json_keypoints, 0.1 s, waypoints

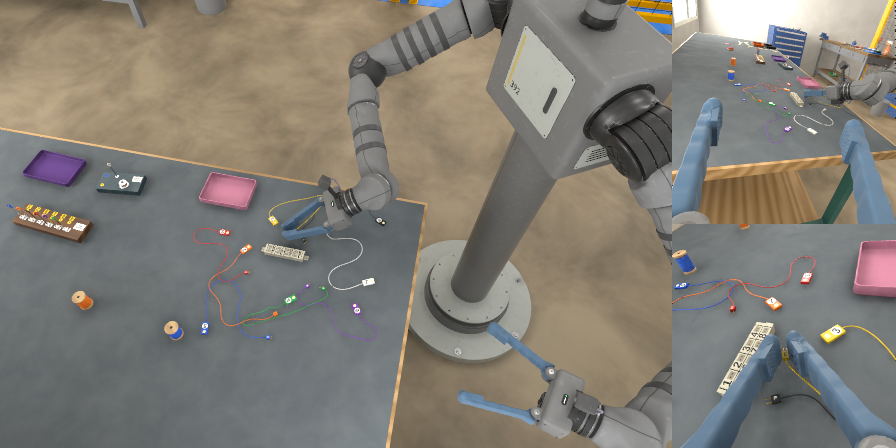R 666 -23 33, 89 -11 -44, -13 -99 -2, 7. L 425 453 187, 65 -76 -7, -76 -65 2, 124. Camera 730 610 1016, -16 -52 -84, -95 31 -2
{"right": {"points": [559.0, -9.4, 86.3, 667.7, -9.6, 33.7, 664.2, -35.9, 33.2]}, "left": {"points": [346.6, 543.4, 195.7, 369.9, 405.6, 188.8, 479.1, 499.5, 185.9]}}

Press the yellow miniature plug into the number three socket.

{"right": {"points": [564.4, -22.6, 117.3, 670.5, -11.0, 60.7, 665.5, -36.9, 52.7]}, "left": {"points": [346.7, 543.3, 195.8, 370.0, 405.5, 188.9, 479.2, 499.3, 186.1]}}
